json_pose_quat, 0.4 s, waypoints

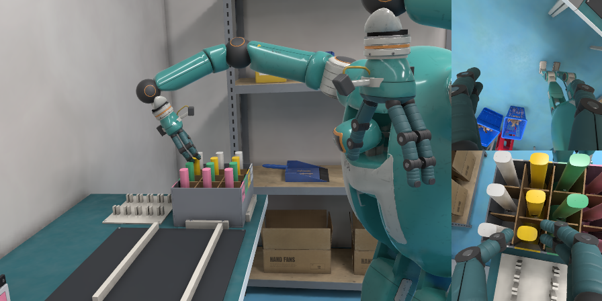R 418 -463 163, -50 12 -86, 31 95 -6, 38, tips 0 -28 146, 12 27 147, -12 27 147. L 359 357 316, 0 0 -100, 0 -100 0, 126, tips 0 75 145, 12 -74 147, -12 -74 147. Base. Camera 785 900 497, -32 -92 -23, -94 34 -5
{"right": {"position": [0.418, -0.463, 0.163], "rotation": [0.267, -0.160, -0.950, -0.016], "gripper": 0.038, "thumb": [0.000, -0.028, 0.146], "index": [0.012, 0.027, 0.147], "middle": [-0.012, 0.027, 0.147]}, "left": {"position": [0.359, 0.357, 0.316], "rotation": [0.001, 1.000, 0.000, 0.000], "gripper": 0.126, "thumb": [0.000, 0.075, 0.145], "index": [0.012, -0.074, 0.147], "middle": [-0.012, -0.074, 0.147]}, "base": [0.000, 0.000, 0.000]}

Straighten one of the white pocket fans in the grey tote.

{"right": {"position": [0.396, -0.509, 0.202], "rotation": [0.245, -0.219, -0.943, -0.051], "gripper": 0.039, "thumb": [0.000, -0.029, 0.146], "index": [0.012, 0.028, 0.147], "middle": [-0.012, 0.028, 0.147]}}
